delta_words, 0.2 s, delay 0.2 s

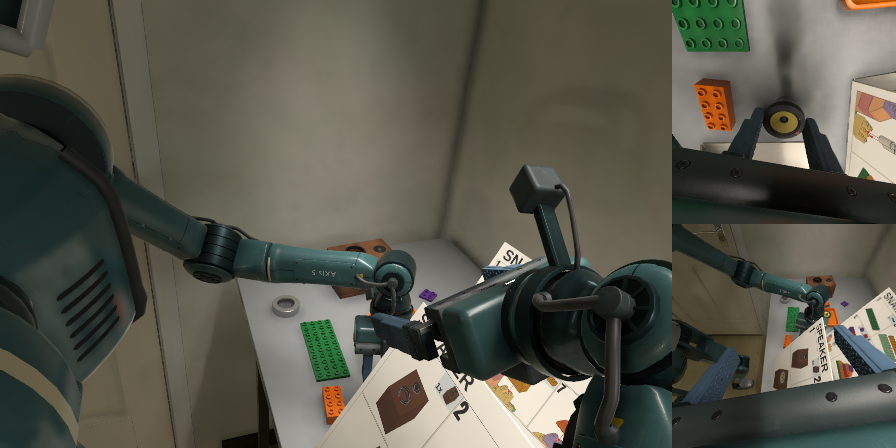R 109 261 351, -30 52 80, 88 -17 44, 110. L 116 631 604, -1 99 -16, 100 1 2, 46. Base. Camera 672, 3 47 88, 100 -6 0

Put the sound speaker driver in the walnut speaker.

R right 0 L right 1 up 11 away 1 tipaway 0 close 10
